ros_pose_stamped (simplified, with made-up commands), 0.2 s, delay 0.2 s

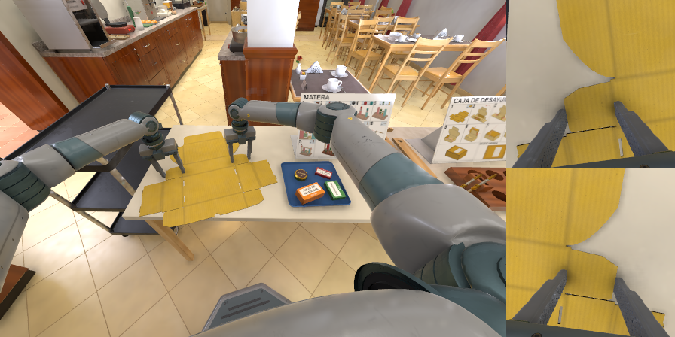R 725 -120 14, 0 4 -100, 3 -100 -4, 74. L 718 196 14, 0 -4 -100, 3 -100 4, 74. Base. Head -15 48. Camera 131 -20 607, 64 -18 -74, -27 -96 0
right_pose: {position: {x: 0.7254, y: -0.1200, z: 0.0142}, orientation: {x: -1.000, y: -0.013, z: 0.000, w: 0.022}}
right_gripper: {position: 0.0741}
left_pose: {position: {x: 0.7184, y: 0.1957, z: 0.0139}, orientation: {x: 1.000, y: 0.014, z: -0.001, w: 0.019}}
left_gripper: {position: 0.0744}
base: {forward: 0.0000, left: 0.0000, turn_left: 0.000}
head: {pan: -0.268, tilt: 0.836}

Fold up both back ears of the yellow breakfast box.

right_pose: {position: {x: 0.7253, y: -0.1078, z: 0.0509}, orientation: {x: -0.998, y: -0.011, z: 0.001, w: 0.066}}
right_gripper: {position: 0.0722}
left_pose: {position: {x: 0.7185, y: 0.1811, z: 0.0499}, orientation: {x: 0.998, y: 0.011, z: 0.001, w: 0.063}}
left_gripper: {position: 0.0722}
base: {forward: 0.0000, left: -0.0002, turn_left: 0.000}
head: {pan: -0.266, tilt: 0.836}
